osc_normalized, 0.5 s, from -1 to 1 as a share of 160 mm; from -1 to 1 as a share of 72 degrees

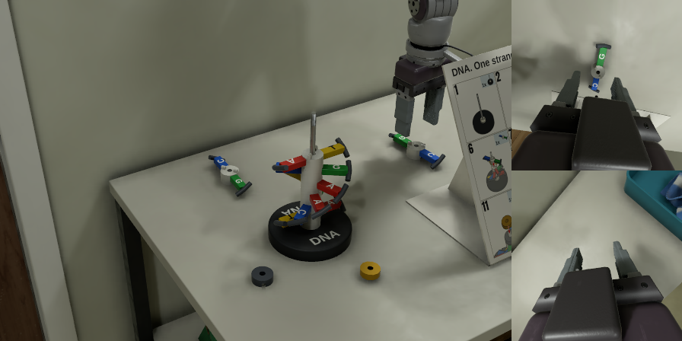R 276 -560 1004, 46 -37 -81, -63 -78 0, 60. L 390 115 870, 1 0 -100, 8 -100 0, 60. Base. Camera -444 941 1522, 72 -43 -55, -52 -86 -1

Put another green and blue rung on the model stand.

[0.000, 0.000, 0.000, 0.000, 0.000, 0.000, -0.27, -0.007, -0.012, -0.062, 0.002, 0.005, -0.003, -0.27, 0.000, 0.000, 0.000]
